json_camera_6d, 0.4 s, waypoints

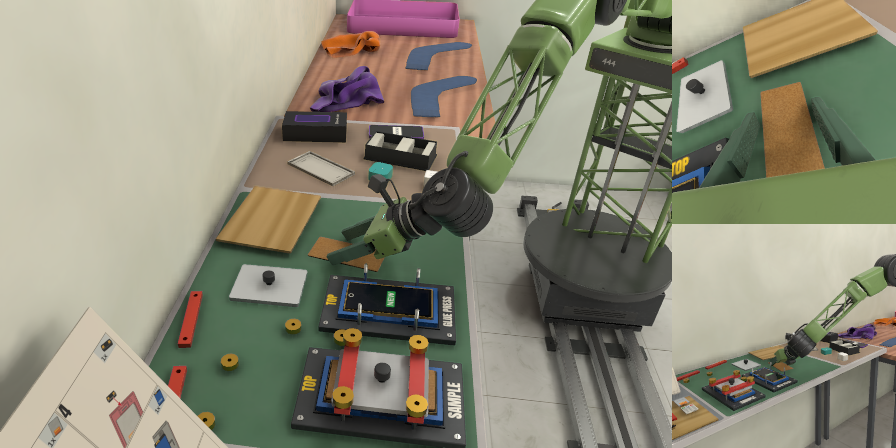R 8 41 1060, -77 31 56, 35 -54 77, 69. Base. Camera 1470, 0 -82 -57
{"arm": {"position": [0.008, 0.041, 1.060], "rotation": [-0.537, -0.787, -0.305, 0.347, -0.535, 0.770], "gripper": 0.069}, "base": [0.000, 0.000, 0.000]}

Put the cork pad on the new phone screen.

{"arm": {"position": [0.008, 0.044, 1.062], "rotation": [-0.537, -0.786, -0.306, 0.346, -0.536, 0.770], "gripper": 0.069}, "base": [0.000, 0.000, 0.000]}
